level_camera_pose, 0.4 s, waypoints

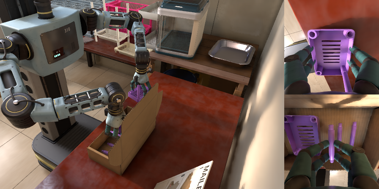R -92 675 591, -1 100 0, -48 0 -88, 6, tips 19 -11 129, 19 11 130, -19 12 130, -19 -11 130. L 8 719 959, -1 100 -1, 71 0 -70, 83, tips 19 49 131, 19 -50 132, -19 -50 131, -19 49 132. Base. Camera 1352, 1 61 79, 100 -2 0
R477669398499600500452500412006t500500500i500500500m500500500r500500500 L502680490499600499571500430083t500500500i500500500m500500500r500500500 B500500500

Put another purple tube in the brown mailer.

R477677398500600500451500413000t500527484i500459466m500459467r500541466 L502681490499600499571500430068t500464495i500556487m500555486r500445487
